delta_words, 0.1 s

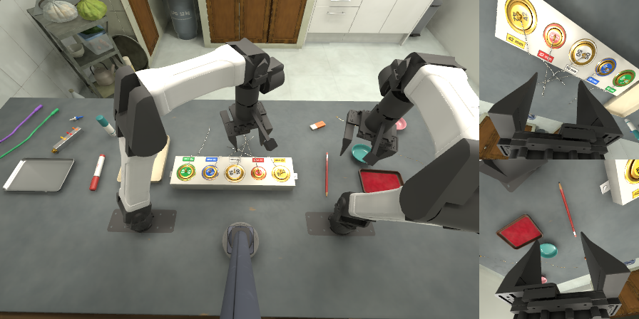R 328 485 298, -1 100 2, -93 -1 37, 75. L 28 495 344, -1 100 0, -96 -1 -28, 75. Camera 629, 0 86 51, 100 0 0

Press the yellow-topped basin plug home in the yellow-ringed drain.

R left 14 down 2 away 1 ccw 6 close 32 L left 18 up 1 tipaway 0
